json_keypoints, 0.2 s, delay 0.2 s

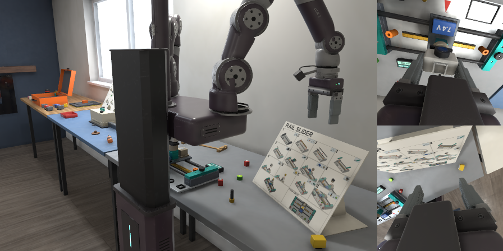R 301 -352 359, 0 0 -100, -35 -94 0, 81. L 199 321 178, 0 0 -100, 1 100 0, 67. Base. Camera -589 -815 567, 60 76 -24, 79 -62 -1
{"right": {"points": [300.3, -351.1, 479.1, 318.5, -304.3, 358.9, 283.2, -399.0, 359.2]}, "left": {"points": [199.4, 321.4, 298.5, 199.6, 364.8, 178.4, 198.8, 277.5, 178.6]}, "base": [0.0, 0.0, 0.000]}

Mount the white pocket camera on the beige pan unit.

{"right": {"points": [300.5, -351.2, 479.0, 318.6, -304.3, 358.9, 283.3, -399.1, 359.2]}, "left": {"points": [200.9, 322.1, 293.2, 200.9, 360.3, 173.0, 200.1, 282.9, 173.3]}, "base": [0.1, -0.2, 0.000]}
